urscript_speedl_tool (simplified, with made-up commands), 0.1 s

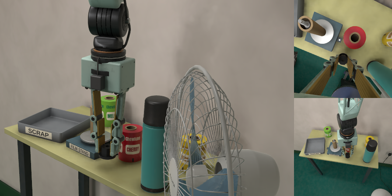R -91 520 1167, 0 100 -1, 89 0 -45, 33. Camera 590, 1 31 95, 100 -3 0

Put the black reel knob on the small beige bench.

speedl(in_tool([0.002, 0.006, 0.075, 0.00, 0.00, 0.00]), a=5)
rq_move(212)
